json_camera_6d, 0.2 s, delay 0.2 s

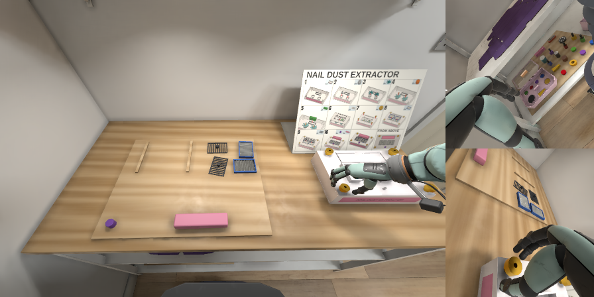R 350 110 478, 0 66 75, -82 -43 38, 41, tips 11 13 104, 20 67 105, 5 66 105. L -331 635 565, 0 66 75, 0 75 -66, 81, tips 13 10 103, 18 -89 104, 3 -89 105. Base. Head 0 38. Camera 1312, 0 -66 -75
{"right": {"position": [0.350, 0.110, 0.478], "rotation": [-0.570, 0.612, -0.547, -0.821, -0.428, 0.377], "gripper": 0.041, "thumb": [0.011, 0.013, 0.104], "index": [0.020, 0.067, 0.105], "middle": [0.005, 0.066, 0.105]}, "left": {"position": [-0.331, 0.635, 0.565], "rotation": [1.000, 0.002, 0.001, -0.001, 0.748, -0.664], "gripper": 0.081, "thumb": [0.013, 0.010, 0.103], "index": [0.018, -0.089, 0.104], "middle": [0.003, -0.089, 0.105]}, "base": [0.000, 0.000, 0.000], "head": [0.000, 0.662]}

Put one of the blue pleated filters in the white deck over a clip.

{"right": {"position": [0.351, 0.105, 0.472], "rotation": [-0.570, 0.612, -0.547, -0.821, -0.428, 0.377], "gripper": 0.040, "thumb": [0.012, 0.012, 0.104], "index": [0.020, 0.066, 0.105], "middle": [0.005, 0.065, 0.105]}, "left": {"position": [-0.331, 0.635, 0.565], "rotation": [1.000, 0.002, 0.001, -0.001, 0.748, -0.663], "gripper": 0.081, "thumb": [0.013, 0.010, 0.103], "index": [0.018, -0.089, 0.104], "middle": [0.003, -0.089, 0.105]}, "base": [0.000, 0.000, 0.000], "head": [0.000, 0.662]}
